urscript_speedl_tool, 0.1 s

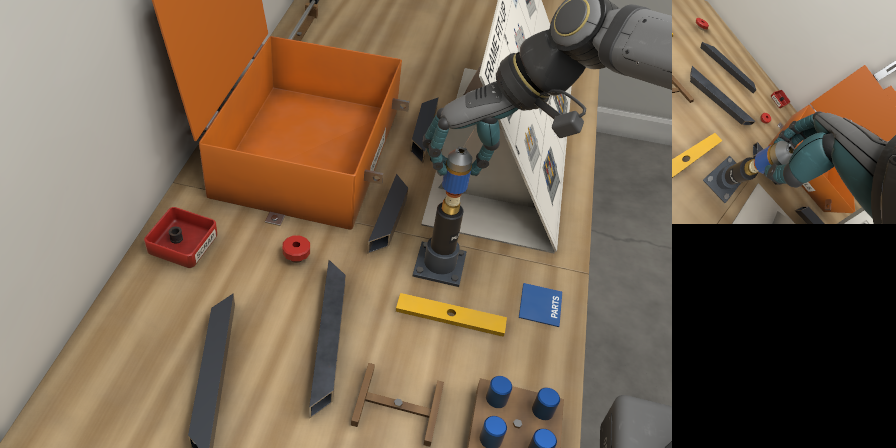R 160 566 658, 0 100 0, -98 0 18, 24, tips 13 20 104, 21 56 105, 5 56 105. Base. Camera 1608, 2 71 70, 100 -3 0

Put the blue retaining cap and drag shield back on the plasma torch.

speedl(in_tool([0.000, -0.008, 0.023, 0.00, 0.00, 0.00]), a=5)
rq_move(226)
set_thumb([0.000, 0.000, 0.000])
set_index([0.000, 0.000, 0.000])
set_middle([0.000, 0.000, 0.000])
set_base([0.000, 0.000, 0.00])
